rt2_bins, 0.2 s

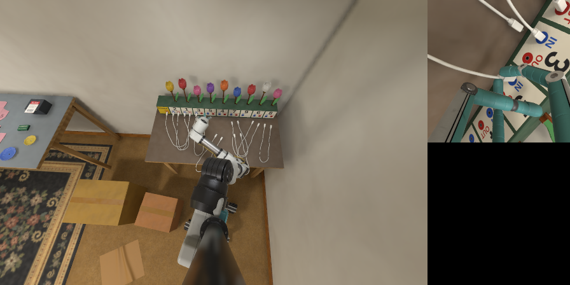R 267 -691 910, 16 -62 -77, 20 -74 64, 35, tips 0 54 154, 9 3 198, -8 4 198. Base. Head -72 66. Camera -8 -66 1991, 12 -38 -92, -95 -31 0

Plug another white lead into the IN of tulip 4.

0 94 119 128 128 128 128 225 128 128 128 128 128 128 128 128 128 128 128 128 128 128
